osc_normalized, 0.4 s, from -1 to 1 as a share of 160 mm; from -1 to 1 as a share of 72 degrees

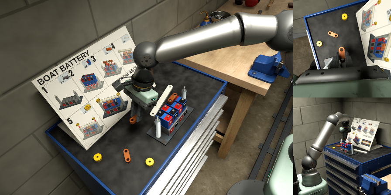R 589 323 1073, 5 29 -96, 99 -16 0, 17. Camera 269 608 1603, 47 -51 -72, -78 -63 -7

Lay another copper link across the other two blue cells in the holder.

[-0.239, -0.449, 0.061, -0.002, -0.003, 0.109, 0.99]
